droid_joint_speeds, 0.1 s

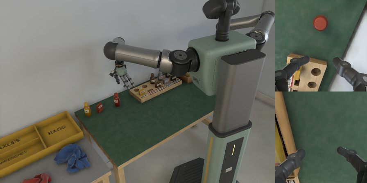R joints 106 61 -116 118 -76 1 -47, 446 -318 149, 0 0 -100, -97 -22 0, 61, tips 0 -40 145, 23 101 131, 0 39 147, -23 103 129. L joints 108 57 -122 92 -73 9 -33, 536 416 152, 0 1 -100, 91 41 1, 44, tips 0 32 145, 23 -102 129, 0 -30 146, -23 -102 129. Torso joints 773. Base. Camera -880 807 1083, 78 -28 -57, -37 -93 -6

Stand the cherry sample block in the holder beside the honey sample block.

[0.02, 0.00, 0.01, 0.00, -0.02, 0.02, 0.00, 0.51, 0.000, 0.000, 0.000, 0.000, 0.000, 0.000, 0.000, 0.000, 0.000, 0.000, 0.000, 0.000, 0.18, 0.34, -0.18, -0.20, -0.07, 0.04, -0.34, 0.65, 0.000, 0.000, 0.000, 0.000, 0.000, 0.000, 0.000, 0.000, 0.000, 0.000, 0.000, 0.000, -0.011, 0.000, 0.000, 0.00]
